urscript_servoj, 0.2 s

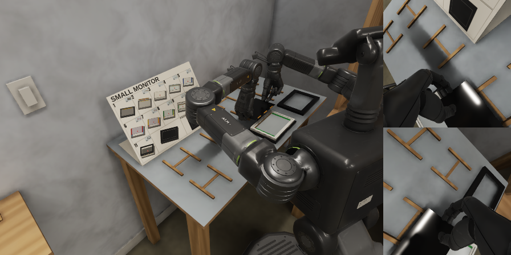R joints 87 32 -64 81 76 -112 113, 547 -168 74, -22 51 -83, 30 -78 -55, 25, tips 15 27 125, 24 66 126, 6 68 126, -10 40 66, -22 39 60. L joints 104 12 -91 83 -81 95 -2, 498 -29 71, 14 -54 -83, 25 -79 56, 25, tips 15 -27 124, 24 -66 125, 6 -68 125, -10 -40 66, -21 -39 59. Torso joints 221. Base. Camera -223 548 706, 73 -30 -62, -43 -90 -7
servoj([1.5256, 0.5564, -1.1212, 1.4171, 1.3185, -1.9504, 1.9689]) # right
rq_move(188) # right
set_thumb([0.015, 0.027, 0.125]) # right
set_index([0.024, 0.066, 0.126]) # right
set_middle([0.006, 0.068, 0.126]) # right
set_ring([-0.010, 0.040, 0.066]) # right
set_little([-0.022, 0.039, 0.060]) # right
servoj([1.8232, 0.2060, -1.5885, 1.4527, -1.4186, 1.6512, -0.0358]) # left
rq_move(188) # left
set_thumb([0.015, -0.027, 0.124]) # left
set_index([0.024, -0.066, 0.125]) # left
set_middle([0.006, -0.068, 0.125]) # left
set_ring([-0.010, -0.040, 0.066]) # left
set_little([-0.021, -0.039, 0.059]) # left
set_torso([0.221])
set_base([0.000, 0.000, 0.0000])

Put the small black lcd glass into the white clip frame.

servoj([1.4881, 0.6295, -1.0896, 1.5721, 1.3749, -1.9919, 2.0308]) # right
rq_move(228) # right
set_index([0.025, 0.065, 0.125]) # right
set_middle([0.006, 0.061, 0.124]) # right
set_little([-0.021, 0.039, 0.060]) # right
servoj([1.8214, 0.2199, -1.5687, 1.5810, -1.3896, 1.6364, 0.0973]) # left
rq_move(229) # left
set_index([0.024, -0.064, 0.125]) # left
set_middle([0.006, -0.061, 0.123]) # left
set_little([-0.022, -0.040, 0.059]) # left
set_base([0.000, 0.000, -0.0003])
